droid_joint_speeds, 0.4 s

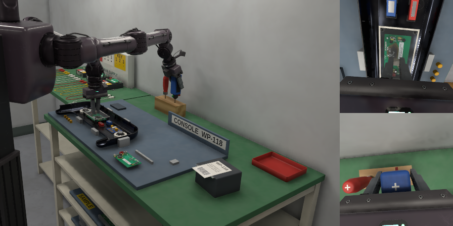R joints 93 32 -99 32 -68 -7 126, 721 -458 166, 34 -25 -91, -60 -80 0, 62. L joints 96 -13 -116 69 -66 15 48, 458 -118 59, 0 0 -100, -81 59 0, 13. Torso joints 773. Base. Camera -1026 -920 664, 90 26 -34, 29 -96 4

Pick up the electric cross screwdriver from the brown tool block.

[-0.01, 0.00, 0.00, -0.01, 0.01, 0.00, -0.01, 0.43, 0.00, 0.00, 0.00, 0.00, 0.00, 0.00, 0.00, 1.00, 0.000, 0.000, 0.000, 0.000]
